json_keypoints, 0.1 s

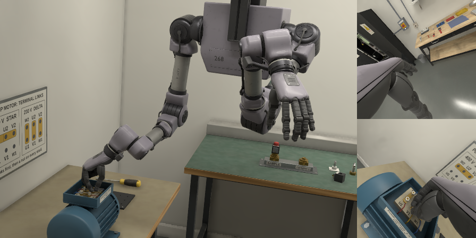R 383 -394 212, 1 0 -100, 43 -90 0, 0, tips 14 37 124, 21 52 125, 5 53 125, -12 42 56, -28 39 51. L 565 263 600, 0 0 -100, -80 -61 0, 96, tips 15 12 123, 26 -105 124, 5 -106 125, -16 -106 122, -40 -102 103. Base. Camera 1638 436 883, -89 -37 -26, -40 91 7
{"right": {"points": [382.1, -393.8, 332.3, 378.3, -384.9, 212.2, 387.1, -403.3, 212.3], "thumb": [13.6, 37.4, 124.2], "index": [20.9, 52.4, 125.2], "middle": [5.0, 53.2, 124.8], "ring": [-11.7, 42.1, 56.2], "little": [-27.6, 39.3, 51.4]}, "left": {"points": [564.9, 263.4, 719.8, 519.0, 228.4, 599.7, 611.3, 298.6, 599.9], "thumb": [15.0, 12.0, 123.1], "index": [25.9, -105.4, 124.4], "middle": [5.0, -106.2, 125.3], "ring": [-16.1, -106.3, 121.7], "little": [-39.7, -102.0, 103.2]}, "base": [0.0, 0.0, 0.000]}

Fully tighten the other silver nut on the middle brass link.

{"right": {"points": [379.8, -397.3, 331.4, 376.2, -387.5, 211.4, 383.2, -406.2, 211.3], "thumb": [18.9, 63.4, 113.2], "index": [19.9, 39.9, 119.6], "middle": [5.0, 42.4, 118.9], "ring": [-11.6, 42.0, 56.1], "little": [-27.2, 38.9, 51.8]}, "left": {"points": [564.2, 262.9, 719.0, 518.2, 227.7, 598.9, 610.5, 297.9, 599.0]}, "base": [-0.2, 0.0, 0.000]}
